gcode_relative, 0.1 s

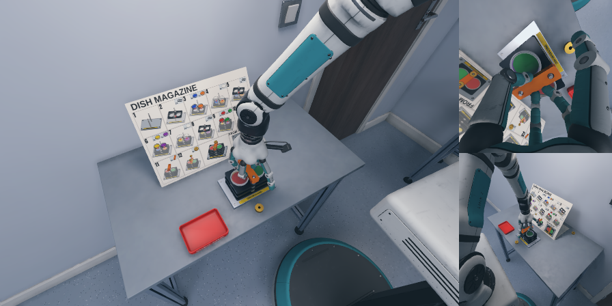R 449 327 104, 0 0 -100, -10 100 0, 24, tips 0 -21 147, 89 -29 145, 12 16 146, -12 16 146, -89 -29 145. Base. Camera 105 537 687, 57 -24 -78, -39 -92 0

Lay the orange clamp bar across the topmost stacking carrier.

G91 G1 X0.2 Y0.1 Z-2.2 A0.0 B0.0 C0.0 S9.4
